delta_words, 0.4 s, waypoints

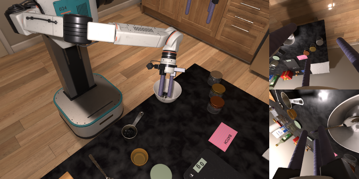R 129 646 561, -13 74 -67, -27 62 74, 34. L 310 418 854, 0 100 0, 73 0 68, 116. Camera 759, 0 74 67, 100 0 0

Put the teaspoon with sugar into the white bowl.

R right 2 up 74 away 11 tipaway 0 open 27 L right 0 tipaway 0
